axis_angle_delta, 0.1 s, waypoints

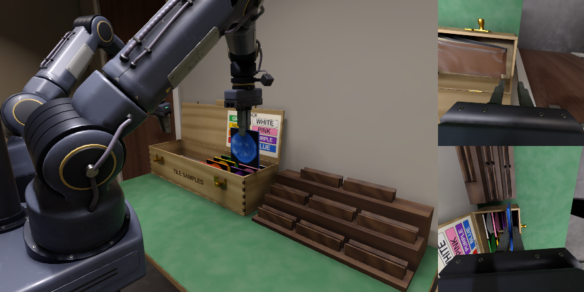R 529 -105 254, 0 -1 -100, -100 0 0, 6. L 585 413 188, 21 0 -98, 0 100 0, 28. Base. Camera -38 -610 412, 66 71 -25, 73 -68 -3

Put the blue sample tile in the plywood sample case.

right position: -0.2 2.0 -0.2; rotation: 0.86 -0.51 -0.01 0.4; gripper: 0.4
left position: 0.0 0.0 0.0; rotation: -0.99 0.11 -0.04 0.4
base: 0.0 0.0 -0.1
